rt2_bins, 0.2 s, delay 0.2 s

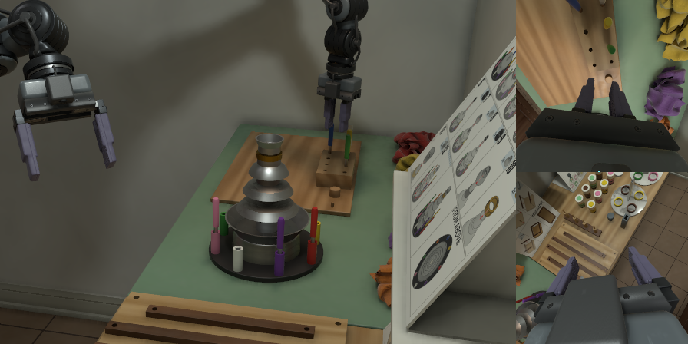R 371 -335 1197, 56 -32 -77, -50 -87 0, 94. L 390 510 1018, 0 -1 -100, 100 -4 0, 29. Camera 1033 -952 1561, -47 79 -39, 86 52 2

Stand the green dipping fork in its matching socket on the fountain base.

0 128 128 128 128 128 128 0 130 140 128 128 128 130 176
